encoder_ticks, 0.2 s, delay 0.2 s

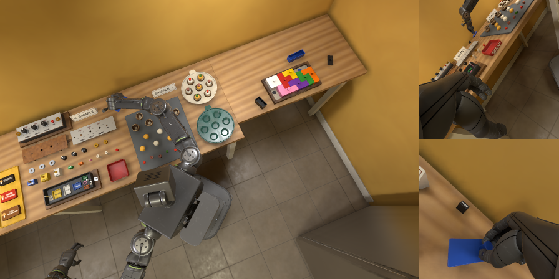R joints 87 35 -98 56 58 -65 71, 703 -337 879, 0 0 -100, 77 -63 0, 7, tips 13 29 104, 18 50 106, 3 49 105, -7 27 56, -16 28 53. L joints 101 104 -93 105 -59 79 119, 354 450 973, 0 0 -100, -49 87 0, 53, tips 13 -7 105, 18 -73 106, 3 -73 105, -7 -28 56, -16 -28 52. Torso joints 659. Base. Camera -154 -81 2175, 17 -22 -96, -88 -47 -5
3041,2443,932,2682,2713,1311,2855,7,13,29,104,18,50,106,3,49,105,-7,27,56,-16,28,53,3195,3231,994,3242,1381,2947,3407,53,13,-7,105,18,-73,106,3,-73,105,-7,-28,56,-16,-28,52,659,0,0,2048

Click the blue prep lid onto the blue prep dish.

3124,2451,973,2695,2740,1213,2798,0,15,38,101,17,42,103,3,48,105,-8,27,56,-16,28,53,3195,3231,994,3241,1381,2947,3407,53,13,-7,105,18,-73,105,3,-73,105,-7,-27,57,-16,-28,53,658,0,0,2048
